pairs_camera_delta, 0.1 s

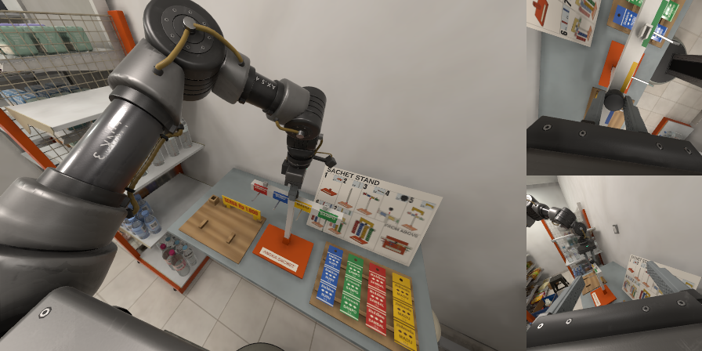R 499 119 302, -57 -47 67, 82 -35 46, 110. L 100 56 573, 0 77 64, -36 60 -71, 32. Base. Head 17 40. Camera 733, 0 -77 -64

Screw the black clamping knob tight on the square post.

R: position x=+0 y=+0 z=+0 | L: position x=+0 y=+1 z=+1 rotation rx=+0.0 ry=+1.2 rz=+1.1 grip=-32 | base forward=+0 left=+0 turn_left=+0.0
